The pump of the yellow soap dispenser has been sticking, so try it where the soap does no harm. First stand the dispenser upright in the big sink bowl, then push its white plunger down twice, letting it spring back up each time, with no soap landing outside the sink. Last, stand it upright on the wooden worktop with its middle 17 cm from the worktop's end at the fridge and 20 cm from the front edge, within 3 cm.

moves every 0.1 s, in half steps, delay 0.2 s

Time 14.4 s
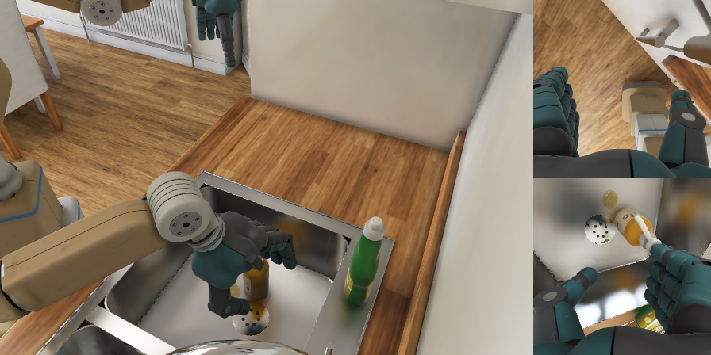C544 R497663349537592514550467580083t500445680i543554683m514554683r486554683l457554683e395613310 L473634530500600500530500405156t500597680i543407683m514407683r486407683l457407683e396597517

R498466504
R496458504i500497500
R496468504i500497500
R496482502i500499500
hold
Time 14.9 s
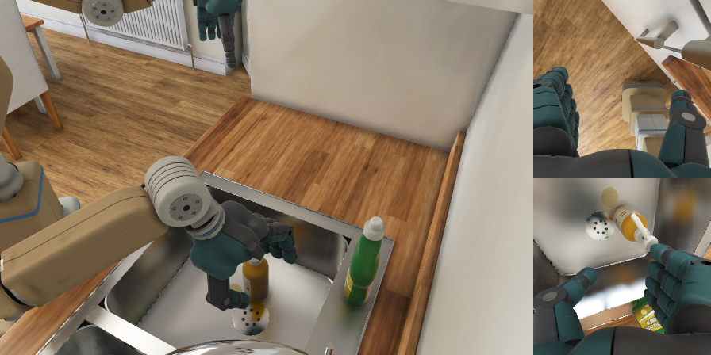C544 R497656349537592511551470581082t500445680i543552683m514552683r486552683l457552683e397610309 L473634530500600500530500405156t500597680i543407683m514407683r486407683l457407683e396597517

hold
R496496522
R494496546
R494504568
R493518576
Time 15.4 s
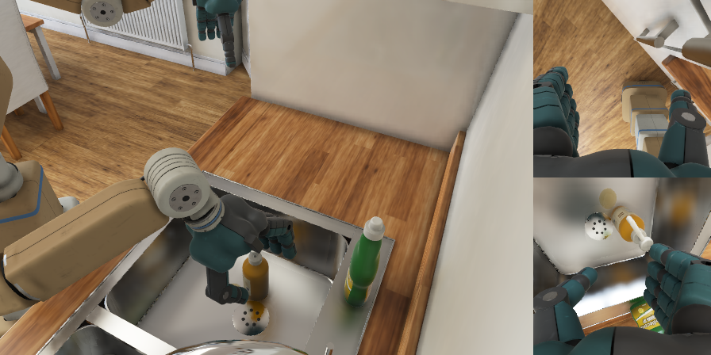C544 R496656353537592511551471581082t500445680i543552684m514552684r486552684l457552684e398613312 L473634530500600500530500405156t500597680i543407683m514407683r486407683l457407683e395597517

R493548560
R495576536
R495590514
R496588502t500503500i500497500m500497500r500497500l500497500
R496566498t500509500i500492500m500492500r500492500l500492500
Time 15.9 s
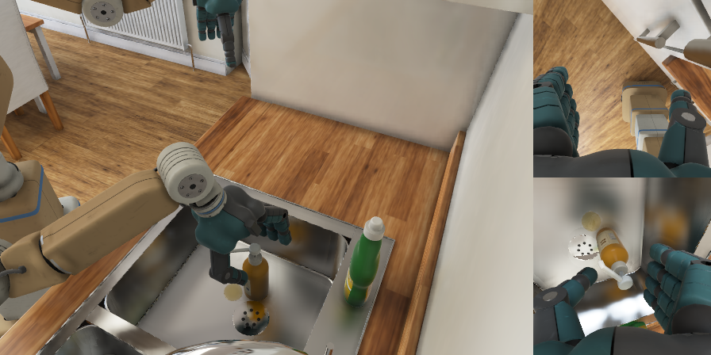C544 R495669366536593510551471581082t500445680i543552684m514552684r486552684l457552684e397624327 L473634530500600500530500405156t500597680i543407683m514407683r486407683l457407683e396597517

R496544500t500512500i500488500m500488500r500488500l500488500
R496520500t500512500i500488500m500488500r500488500l500488500
Rt500512500i500488500m500488500r500488500l500488500
Rt500501500i500499500m500499500r500499500l500499500
Rt500505499i500499499m500499499r500499499l500499499
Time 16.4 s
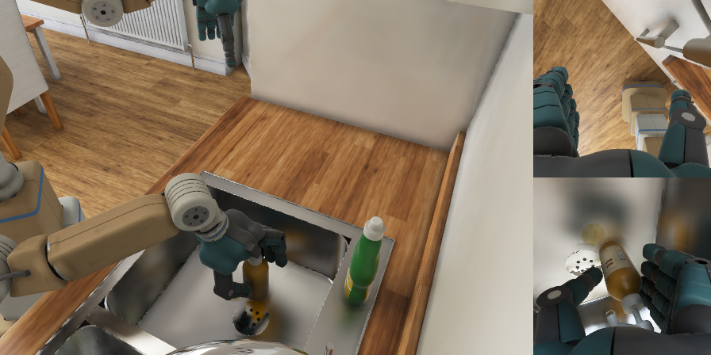C544 R495683366536593511551471581056t500456680i543538684m514538684r486538684l457538684e393630333 L473634530500600500530500405156t500597680i543407683m514407683r486407683l457407683e395597517

Rt500510498i500498499m500498499r500498499l500498499
Rt500519496i500492499m500492499r500492499l500492499
Ri500492499m500492499r500492499l500492499
R498490502t500516496i500492499m500492499r500491499l500492499
R498474500t500517496m500492498
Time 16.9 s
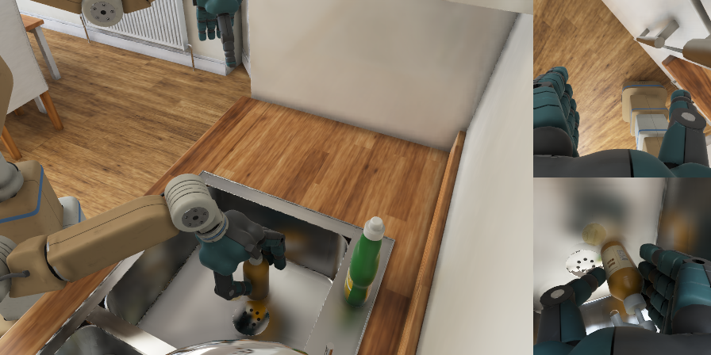C544 R495683366536593510551471581050t500461680i543537683m514537683r486537683l457537683e392630332 L473634530500600500530500405156t500597680i543407683m514407683r486407683l457407683e396597517

R498452500i500492499m500492499l500492499
R498426502
R498406502
R498398502
R498402502
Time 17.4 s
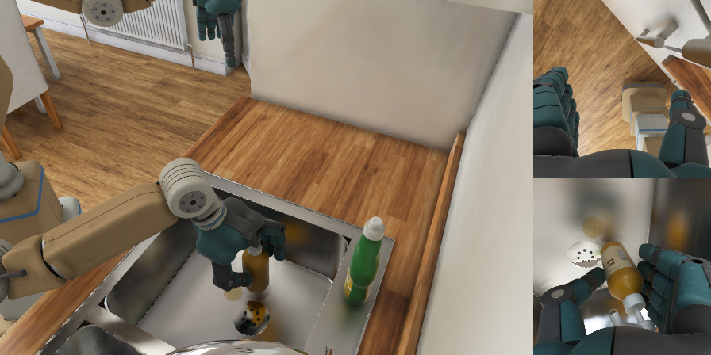C544 R495672366537592510551471581049t500461680i543536683m514536683r486536683l457536683e394627329 L473634530500600500530500405156t500597680i543407683m514407683r486407683l457407683e395597517

R498424502
R498450502
R498472500
hold
hold
